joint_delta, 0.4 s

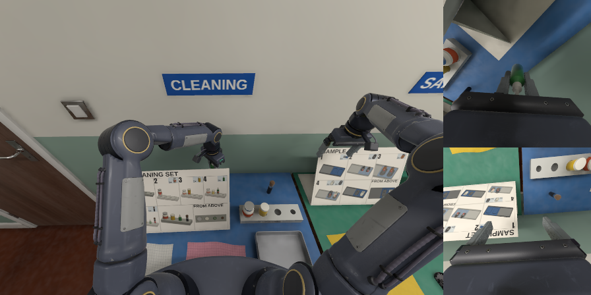R joints 18 22 -7 74 -14 72 -22, 483 -460 323, 8 0 -100, 0 100 0, 110. L joints -12 56 14 76 -35 60 -7, 546 24 166, 2 -2 -100, 75 66 0, 28. Torso joints 589. Base. Camera 54 -3 805, 70 -2 -71, -2 -100 0

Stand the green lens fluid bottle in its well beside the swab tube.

L395540491456526522631473 B500500500
